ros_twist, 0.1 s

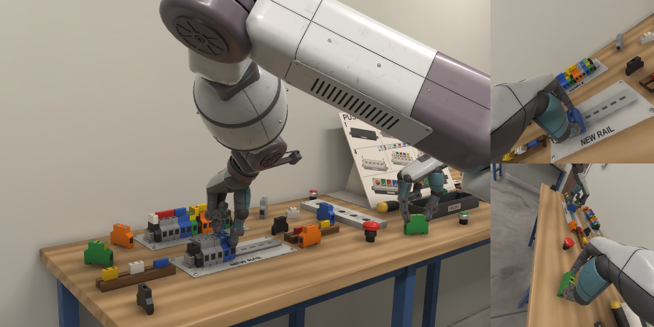R 709 -149 53, 2 3 -100, 36 93 3, 20, tips 22 28 153, 24 80 155, 9 56 79. L 763 354 58, 3 3 -100, -98 -18 -4, 21, tips 21 -29 153, 23 -85 155, 9 -55 82. Camera -262 860 451, 86 -46 -20, -47 -88 2

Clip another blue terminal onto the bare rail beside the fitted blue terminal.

right_twist: {linear: {x: 0.000, y: 0.000, z: 0.000}, angular: {x: 0.00, y: 0.00, z: 0.00}}
right_gripper: {position: 0.005}
right_thumb: {thumb_x: 0.000, thumb_y: 0.000, thumb_z: 0.000}
right_index: {index_x: 0.000, index_y: 0.000, index_z: 0.000}
right_middle: {middle_x: 0.000, middle_y: 0.000, middle_z: 0.000}
left_twist: {linear: {x: 0.000, y: -0.001, z: 0.000}, angular: {x: 0.00, y: 0.00, z: 0.00}}
left_gripper: {position: 0.022}
left_thumb: {thumb_x: 0.000, thumb_y: 0.000, thumb_z: 0.000}
left_index: {index_x: 0.000, index_y: 0.000, index_z: 0.000}
left_middle: {middle_x: 0.000, middle_y: 0.000, middle_z: 0.000}
